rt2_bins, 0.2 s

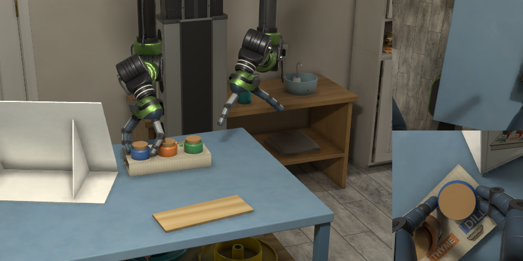R 503 -355 63, 31 -29 -91, -67 -74 0, 53, tips 0 -36 145, 12 34 146, -12 35 147. L 466 2 94, 33 10 -94, 11 -99 -7, 126, tips 0 102 127, 12 -103 129, -12 -102 129. Base. Camera 2184 -733 807, -88 29 -37, 31 95 -1

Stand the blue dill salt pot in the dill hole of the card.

0 128 128 128 128 128 128 115 128 121 128 128 134 128 128 134 128 128 128 128 128 128 128 0 128 128 128 128 128 128 128 128 128 128 128 128
